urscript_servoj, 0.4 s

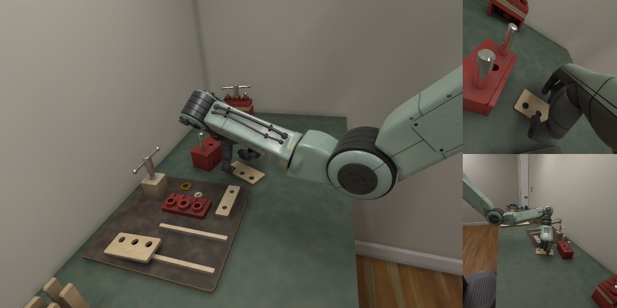R joints 14 33 71 -39 -109 91, 616 -261 847, -1 0 -100, -44 -90 1, 35, tips 20 19 135, 21 93 136, 8 53 90, -13 48 80. Torso joints 639. Base. Camera 398 342 1302, 31 -78 -54, -94 -32 -9
servoj([0.2419, 0.5714, 1.2391, -0.6742, -1.8957, 1.5887])
rq_move(178)
set_thumb([0.020, 0.019, 0.135])
set_index([0.021, 0.093, 0.136])
set_middle([0.008, 0.053, 0.090])
set_ring([-0.013, 0.048, 0.080])
set_torso([0.639])
set_base([0.000, 0.000, 0.0000])

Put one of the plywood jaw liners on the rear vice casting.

servoj([0.2411, 0.5690, 1.1842, -0.6662, -1.8505, 1.6262])
set_middle([0.008, 0.053, 0.089])
